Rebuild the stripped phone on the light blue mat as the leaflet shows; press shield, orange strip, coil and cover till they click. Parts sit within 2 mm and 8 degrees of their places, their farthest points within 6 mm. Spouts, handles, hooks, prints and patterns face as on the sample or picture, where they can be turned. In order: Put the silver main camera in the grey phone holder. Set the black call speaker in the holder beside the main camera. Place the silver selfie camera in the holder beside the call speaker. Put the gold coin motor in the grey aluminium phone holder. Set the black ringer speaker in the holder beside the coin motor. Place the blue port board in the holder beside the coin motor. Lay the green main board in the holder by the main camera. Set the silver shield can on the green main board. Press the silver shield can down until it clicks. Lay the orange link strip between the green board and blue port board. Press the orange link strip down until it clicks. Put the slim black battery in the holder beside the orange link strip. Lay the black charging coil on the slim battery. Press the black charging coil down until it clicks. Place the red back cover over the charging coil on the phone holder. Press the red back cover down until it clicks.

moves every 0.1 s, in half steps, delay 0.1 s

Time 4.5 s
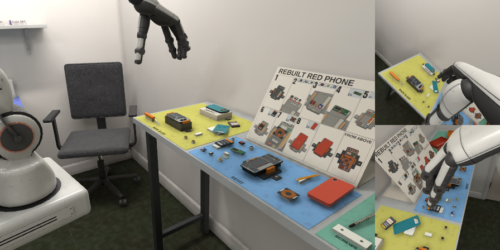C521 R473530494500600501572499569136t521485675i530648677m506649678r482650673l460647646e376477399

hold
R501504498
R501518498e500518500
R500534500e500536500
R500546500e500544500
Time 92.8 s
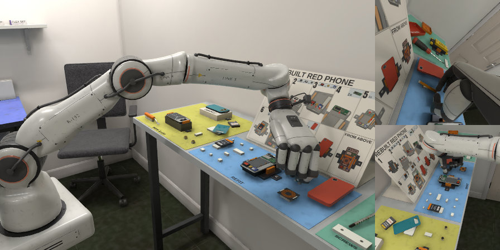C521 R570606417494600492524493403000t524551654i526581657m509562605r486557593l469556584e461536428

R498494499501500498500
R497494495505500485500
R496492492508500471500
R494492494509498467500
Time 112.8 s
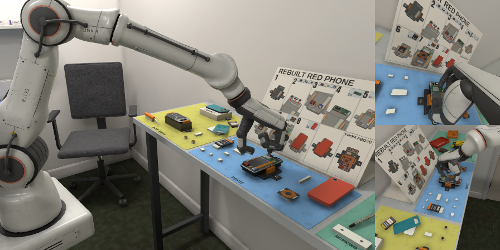C521 R550597443501600501600499502021t524537655i524596657m509562605r486557594l470555584e421501416

R463498559497534501500
R461498559497536501500
R461498559500536500500
R463496559500536500500
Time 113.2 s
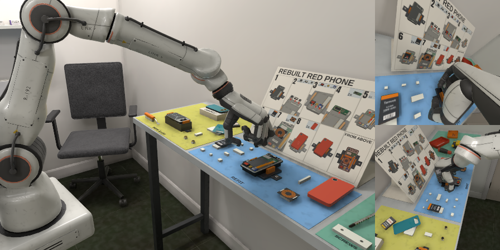C521 R542597455501600501597499475021t524537655i524596657m509562605r486557594l470555584e417500421

R461498561497536501500
R461498561497536501500
R461500559499536502500
R464500558499536504500
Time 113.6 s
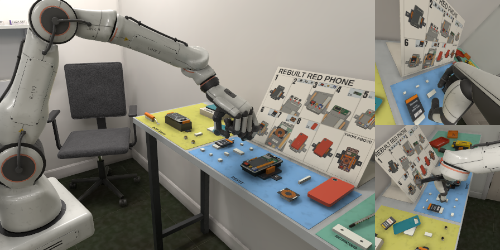C521 R534596468502600500586498450021t524537655i524596657m509562605r486557594l470555584e418502428

R466504552499536504500
R471506543499536502500
R480508529501536503500
R487514519501536504500
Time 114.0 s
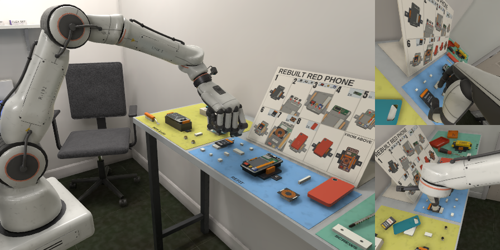C521 R528598478502600500567499425021t524537655i524596657m509562605r486557594l470555584e423506437

R493516508501530504500
R497512503499520502500
R499508497499512502500
R499506497
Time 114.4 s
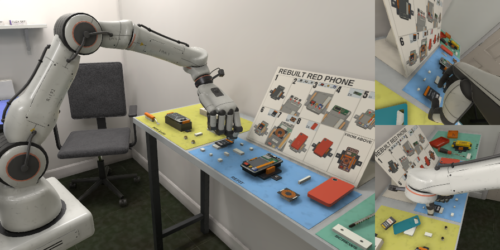C521 R528600479500600500555500417021t524537655i524596657m509562605r486557594l470555584e427510441

R499504497500502500500
R498500499500502500500
hold
hold
